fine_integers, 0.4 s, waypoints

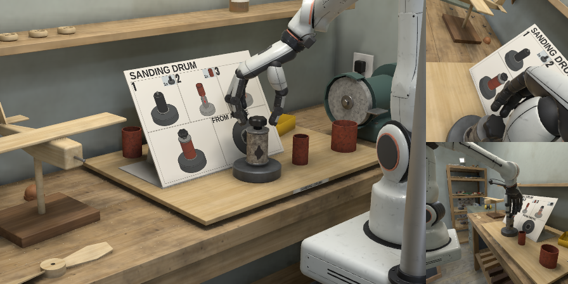R 528 -42 177, -2 2 -100, 75 66 0, 53, tips 22 29 176, 30 104 178, 5 103 178, -18 104 173, -39 107 155. Base. Camera -655 1157 660, 71 -63 -31, -66 -75 0
52837,-4226,17702,-12835,-28411,-111,5257,2157,2939,17648,3002,10352,17837,531,10299,17756,-1768,10434,17297,-3904,10664,15540,0,0,0

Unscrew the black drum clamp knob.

52929,-4073,17739,-19483,-24489,-36,5267,2133,2943,17649,3001,10357,17835,535,10343,17753,-1767,10450,17293,-3903,10685,15540,0,-4,-1
